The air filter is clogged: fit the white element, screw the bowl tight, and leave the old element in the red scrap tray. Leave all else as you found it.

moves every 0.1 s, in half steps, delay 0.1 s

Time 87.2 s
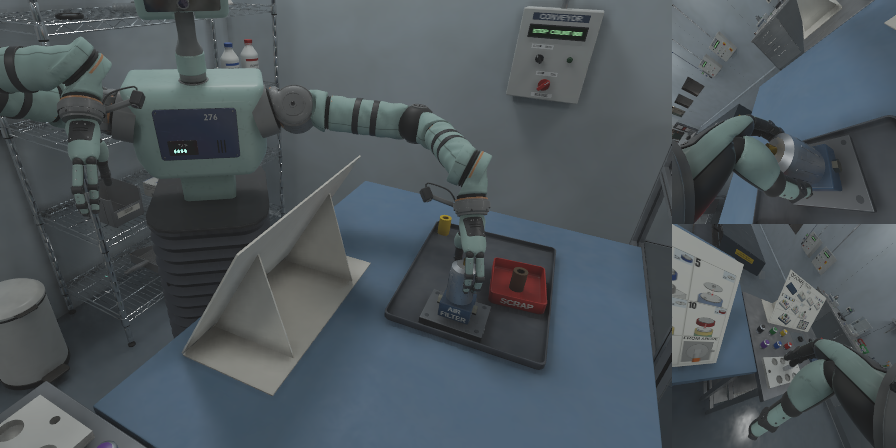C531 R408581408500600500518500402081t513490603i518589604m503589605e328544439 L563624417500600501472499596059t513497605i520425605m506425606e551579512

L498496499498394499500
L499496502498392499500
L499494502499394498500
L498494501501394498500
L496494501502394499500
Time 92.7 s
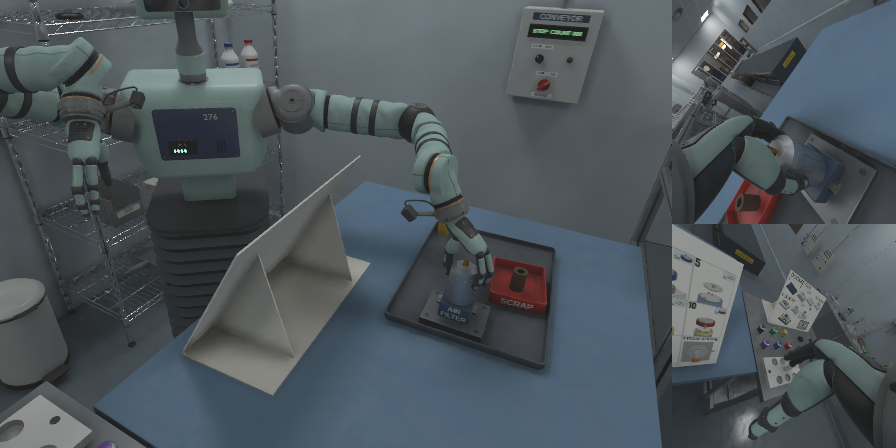C531 R408581408500600501518501402081t513490603i518589604m503589605e328544439 L563625416500600501442500581043t514489605i520433605m506433605e551578510

L497496503499606502500
L499496504499606502500
L499496504498606501500
L499494504498606501500
L499496504499602502500t500486498i500508499m500510498
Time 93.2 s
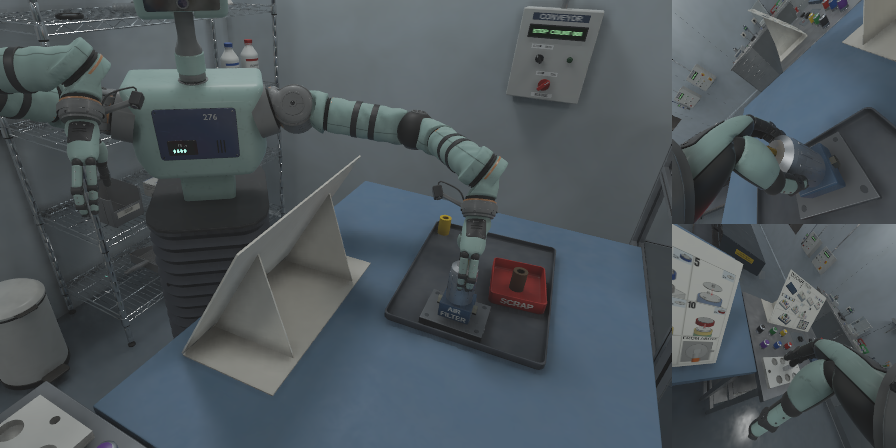C531 R408581408500600500518500402081t513490603i518589604m503589605e328544439 L563625416500600500538500592043t513489605i520433605m506433605e549585505

L497496503500582500500t500495500i500503500m500503500
L497494503500556500500t500501500i499500500m500499500
L497494503500528500500t499501500i499499500
Lt499502500i500499500m500499500
L497496503500502500500t499502500i500498500m500498500
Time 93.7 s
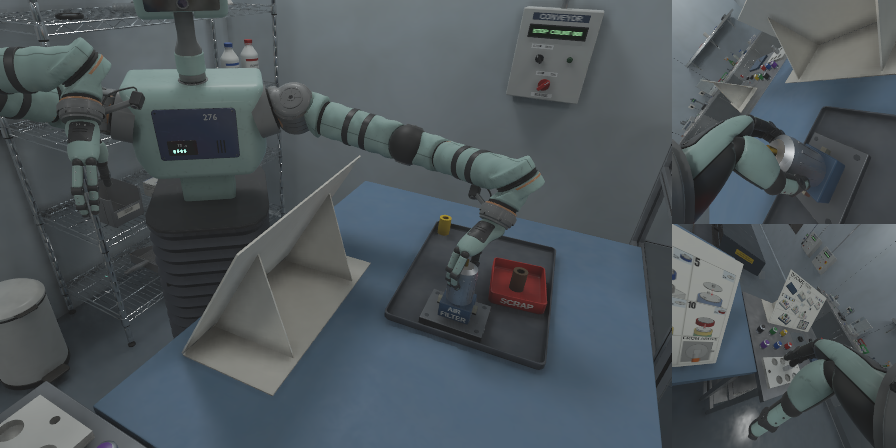C531 R408581408500600500518500402081t513490603i518589604m503589605e329544439 L563624416500600499575500567047t514491605i519431605m506431606e544586491

Lt499506500i500495500m500494500
L497496503i500493500m500493499
Li500496500m500496500
L498496501500496500500
L498496501500480500500
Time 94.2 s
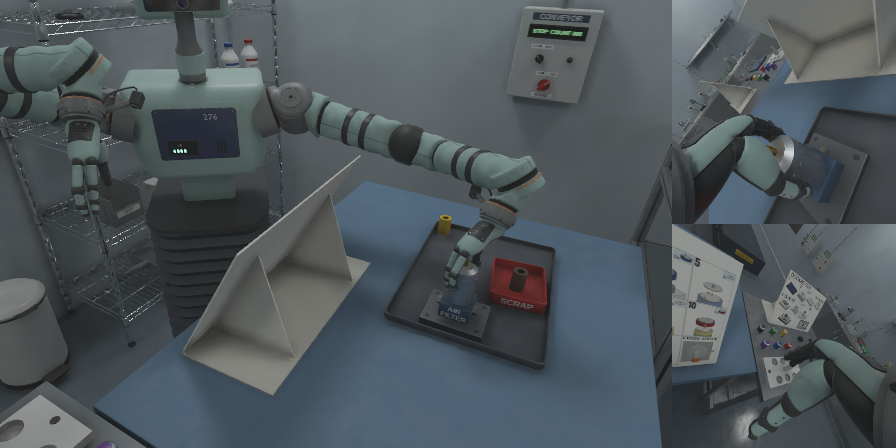C531 R408581408500600501518501402081t513490603i518589604m503589605e329544439 L563625416500600500574501567059t513497605i520425605m506425606e544586491

L497496503501460498500
L498496506501430498500
L499496504500404500500
L497496503498396501500
L495496503498396501500
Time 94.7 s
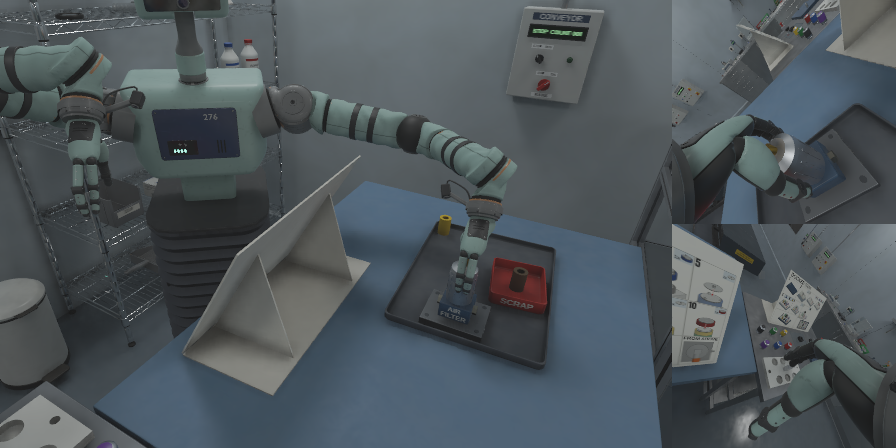C531 R408581408500600501518501402081t513490603i518589604m503589605e329544439 L564625416501600501522498598059t513497605i520425605m506425606e550585506

L494496500498394501500
L496496499498394499500
L498496501498394499500
L498496501498394499500
L499494502501394498500
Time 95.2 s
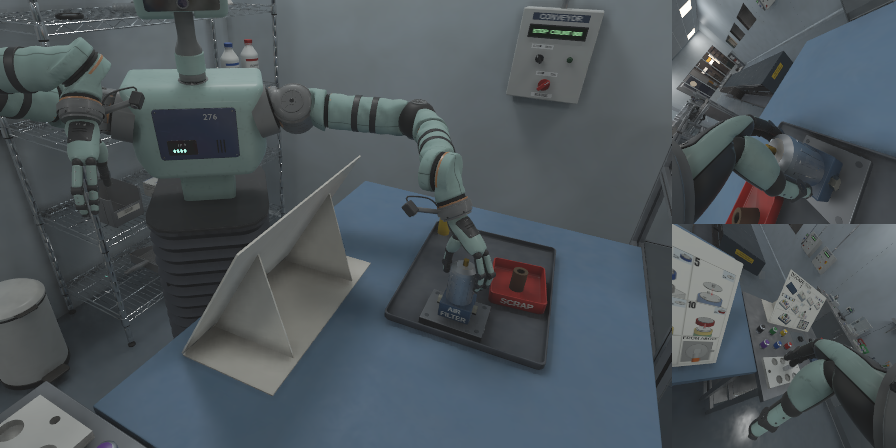C531 R408581408500600501518501402081t513490603i518589604m503589605e329544439 L563625416499600500422499563059t513497605i520425605m506425606e550578507

L498494501502394499500
L496496501502394499500
L498494501503398497500t500499500i500503500m500503500
L498494501503420497500t500493500i500509500m500508500
L496494501502446499500t500489500i500512500m500512500
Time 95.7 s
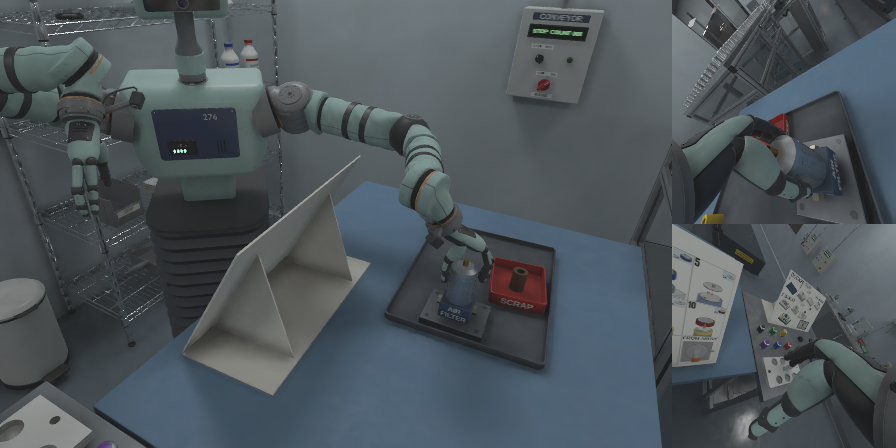C531 R408581408500600501518501402081t513490603i518589604m503589605e329544439 L564625416500600499403499475054t513495605i520429605m506428606e542580486

L495496503501472498500t500490499i500507500m500508499
L497496503501496498500t500502500i501500500m500503500
L497496503500520500500t501496500i500503500m499504499
L497496503500540500500t501487499i499507499m499507498
L498496501500568500500t501480497i499510498m499509497
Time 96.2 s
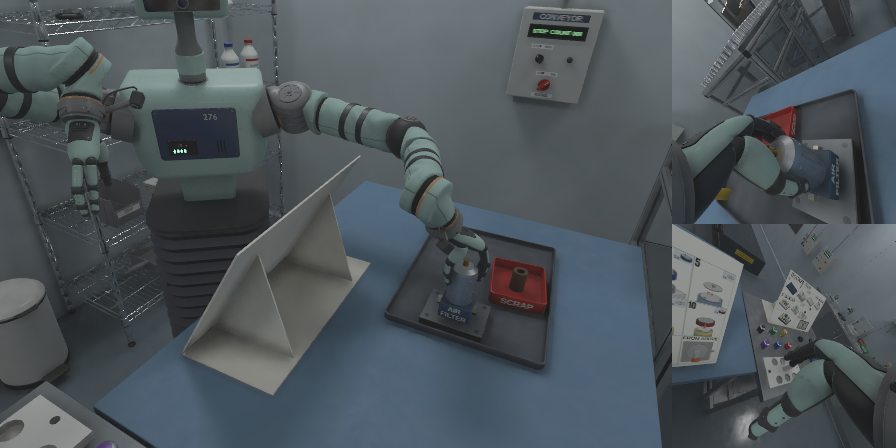C531 R408581408500600500518501402081t513490603i518589604m503589605e329544439 L564625416500600499404500474045t513491605i520433605m505433606e541580485

L498496501500594500500t500482497e533496570
L497496503500604500500t500480497i499512499m500511498
L497496503500606500500t500481497
L497496503499608502500t499481497
L497496503499608502500i499512498
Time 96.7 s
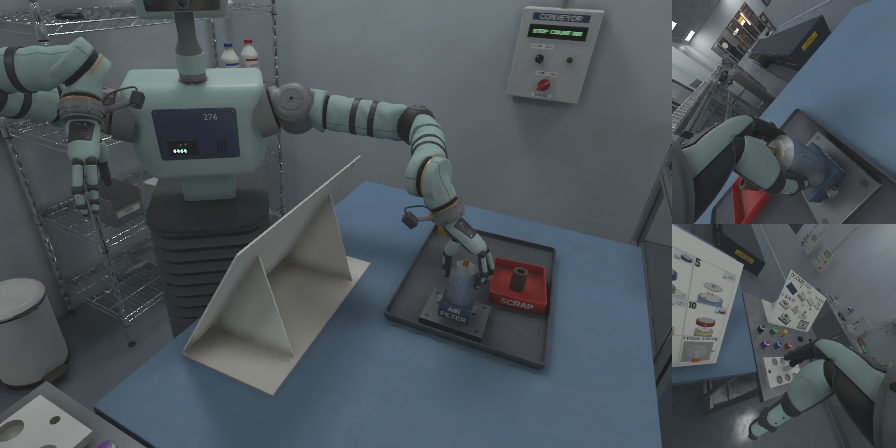C531 R408581408500600501518501402081t513490603i518589604m503589605e329544439 L563625416500600501426499568043t514489605i520434606m505434606e550578507

L497496503500606500500
L499496504499606502500
L499496504499606502500
L499496504498606501500
L499496504499606502500
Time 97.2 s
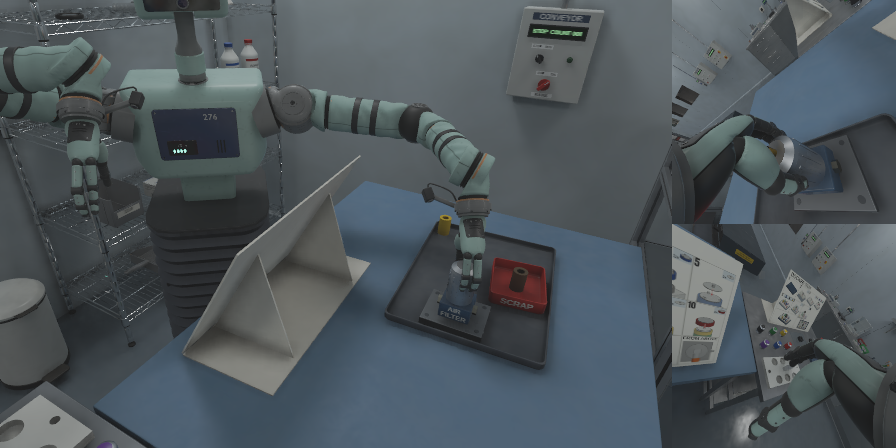C531 R408581408500600501518500402081t513490603i518589604m503589605e328544439 L563625416501600500519499598043t513489605i520434605m505434606e550582509

L499496504499602502500t500486498i499509499m500509498
L499496504499582502500t500495500i500503500m500503500
L497496503500556500500t500501500i500499500m500499500
L497496503501528498500t499502500i500499500m500499500
L499496504501504498500t499502500i500499500m500498500
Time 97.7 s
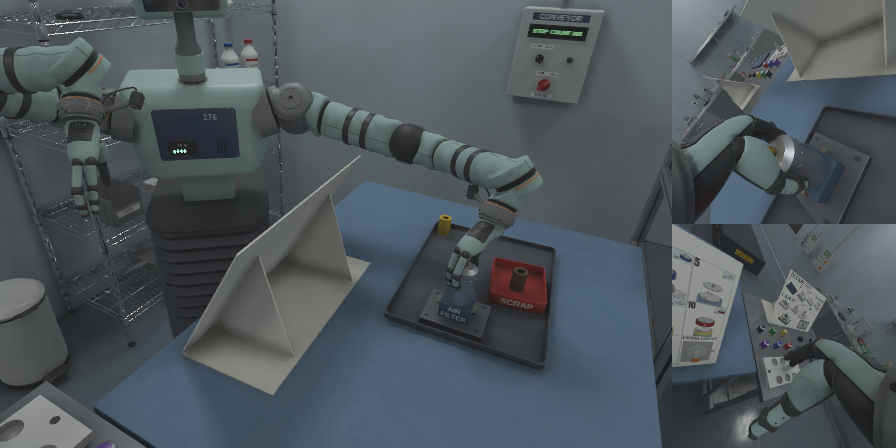C531 R408581408500600501518501402081t513490603i518589604m503589605e329544439 L564625416500600499574500567047t514491605i521431606m505432606e544586491

L497496503502482501500t499502500i500498500m500498500
L497496503502460501500t500505500i500495500m500494500
L499496504500430500500t500505500i499493500m500493499
L499496504498406499500i499495500m500495499
L497496503498396499500i500498500
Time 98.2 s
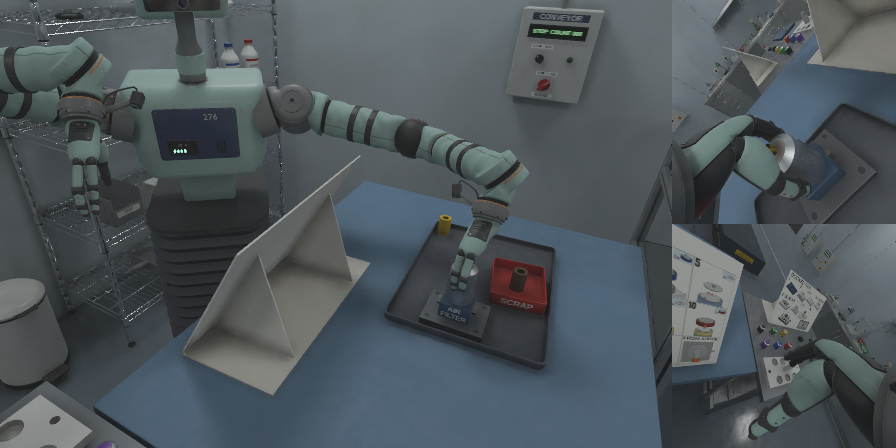C531 R408581408500600501518501402081t513490603i518589604m503589605e329544439 L564625416501600501532499595059t513496605i520425606m505425605e550584506

L495496503498394499500
L494496500498394501500m500501500
L494496500498394501500
L498496499498394499500
L500494500499394498500
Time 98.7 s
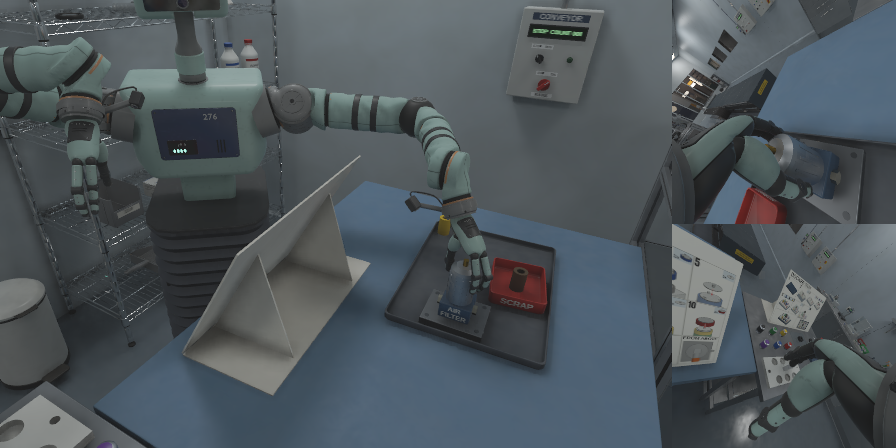C531 R408581408500600501518501402081t513490603i518589604m503589605e329544439 L563625417499600501445499583059t513497605i520425606m505425605e551577511

L499494502501394498500
L498494501501394498500
L496494501501394498500
L496494501502398499500t500498500i500501500m500503500
L496494501502420499500t500493500i500507500m500508500
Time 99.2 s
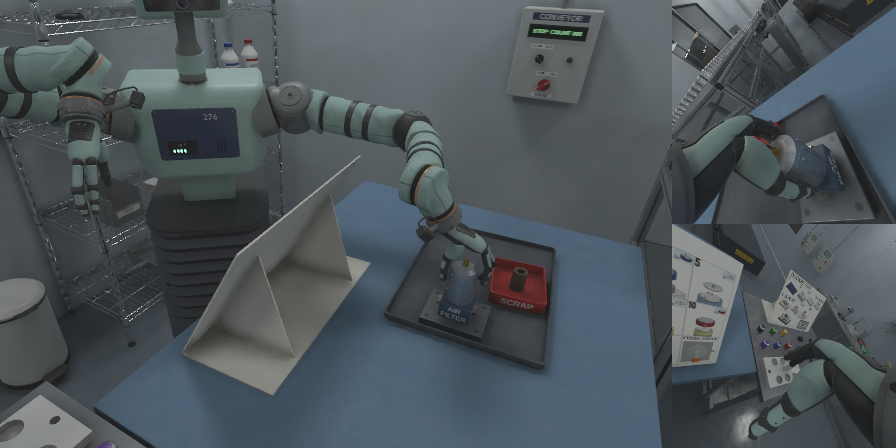C531 R408581408500600500518500402081t513490603i518589604m503589605e329544439 L564625416499600499401499488059t513497605i520425606m505426605e544580490

L496494501503446497500t499489500i500510500m500512500
L497496503502472499500t499490500i500510500m500510500
L497496503500496500500t500502500i500504500m500502500
L497496503500518500500t501498499i499501499m500502499
L497498503500540500500t501489499i499504499m500506498
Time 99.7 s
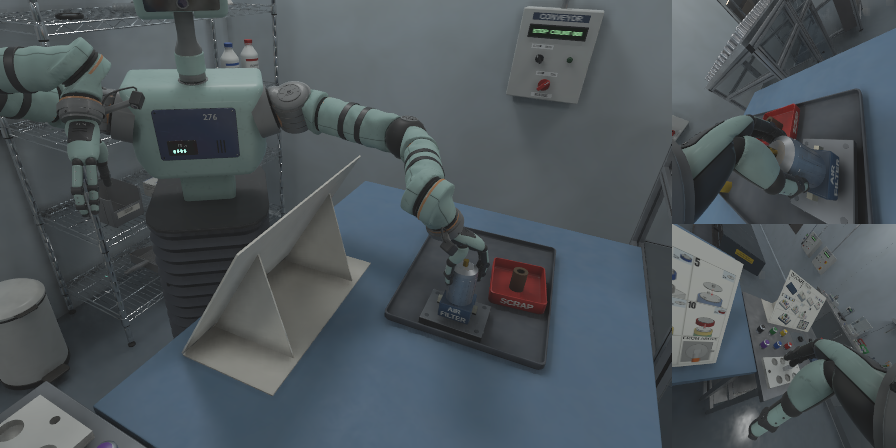C531 R408581408500600500518500402081t513490603i518589604m503589605e329544439 L564625416500600500405500469046t513492605i520433606m505433606e541580485

L498498501500570500500t501481498i499508499m500509498
L498496501500594500500t500481497i499509499m500509498e533496570
L498496501500604500500t500480497i499511499m500511498
L498496501500606500500
L497496503499606502500
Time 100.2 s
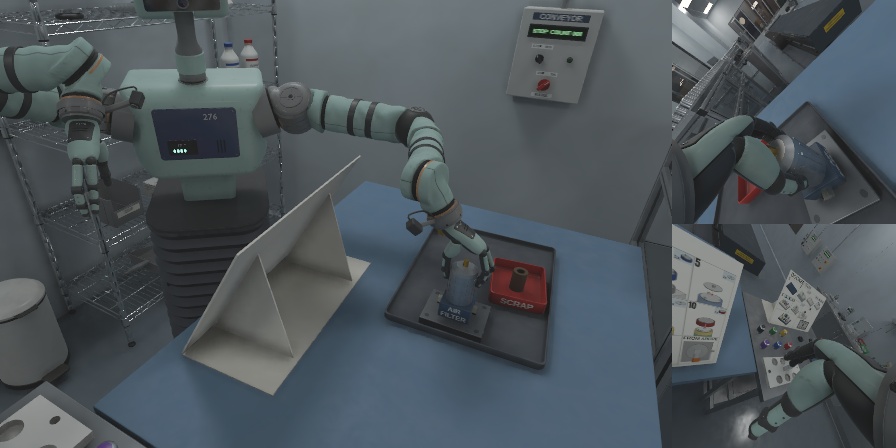C531 R408581408500600501518501402081t513490603i518589604m503589605e329544439 L563625416500600501414500551043t513489605i520433605m505434605e549578503

L497496503499608502500
L497496503498608501500
L497496503498606501500
L497496503499604502500
L499496502499606502500
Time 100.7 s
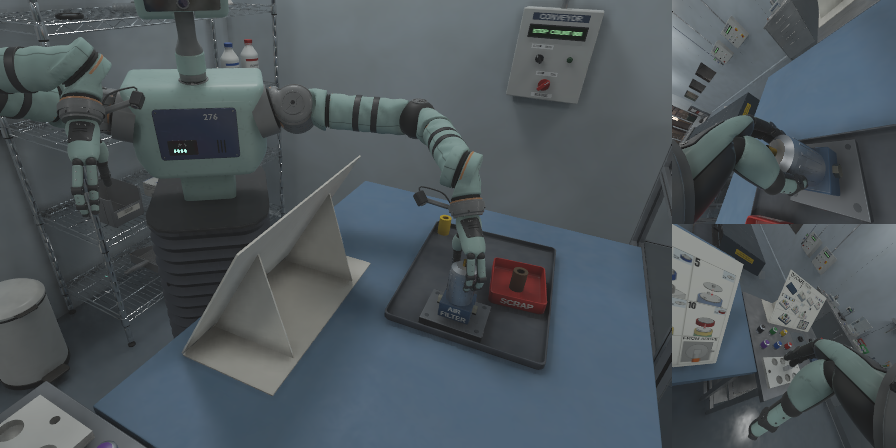C531 R408581408500600501518501402081t513490603i518589604m503589605e328544439 L563625416501600501499499600043t513489605i520433606m505433606e551579511

L499496502499606502500
L497496503499602502500t500486498i500509499m500509498
L495496503499582502500t499495500i500503500m500503500
L495496503500556500500t499501500i500499500m500499500
L496496505501528498500t500501500
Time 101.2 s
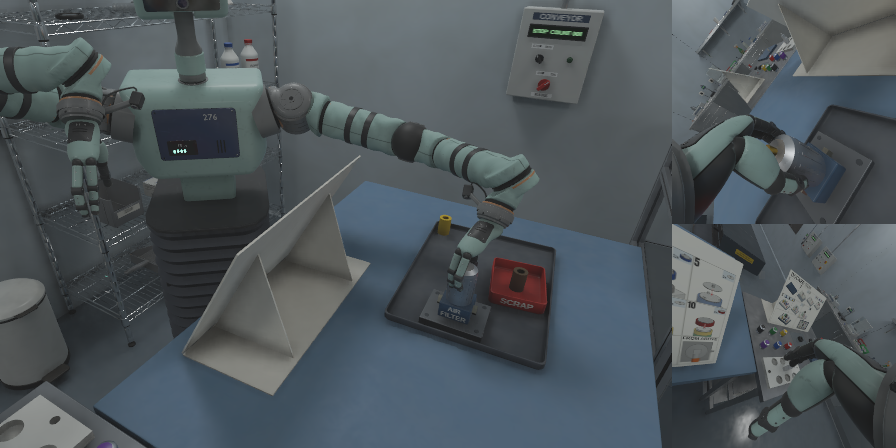C531 R408581408500600501518501402081t513490603i518589604m503589605e329544439 L564625416500600500570501572044t513489605i520432606m505433606e546586495

Lt500501500i500498500m500498500
L497496503t500502500i500498500m500498500
Lt500505500i500495500m500494500
Lt500506500i500494500m501493499
Li500496500m501495500
